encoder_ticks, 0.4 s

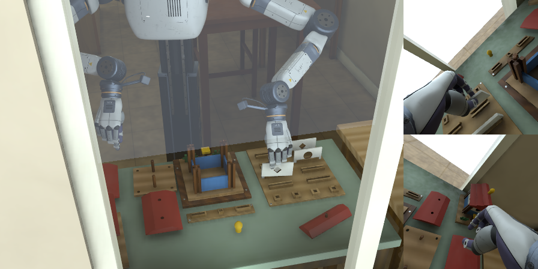R joints 68 38 -87 111 34 -77 78, 548 -107 200, 0 0 -100, 100 0 0, 11, tips 15 28 125, 15 65 125, 6 43 74, -10 40 66, -21 39 59. L joints 26 66 -54 106 28 -48 57, 510 363 95, 1 2 -100, -100 -8 -1, 0, tips 18 -39 124, 18 -57 124, 6 -43 75, -10 -40 66, -21 -39 60. Torso joints 831. Base. Camera 1729 257 1066, -81 -8 -57, -6 100 -4
2824,2486,1063,3309,2439,1174,2935,11,15,28,125,15,65,125,6,43,74,-10,40,66,-21,39,59,2348,2801,1430,3249,2371,1500,2697,0,18,-39,124,18,-57,124,6,-43,75,-10,-40,66,-21,-39,60,831,0,0,2048

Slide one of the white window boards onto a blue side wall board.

2824,2486,1063,3309,2439,1174,2935,11,15,28,125,15,65,125,6,43,73,-10,40,66,-21,39,59,2384,2842,1394,3300,2457,1581,2503,0,19,-43,122,18,-53,123,6,-43,75,-10,-40,65,-21,-39,60,831,0,0,2048
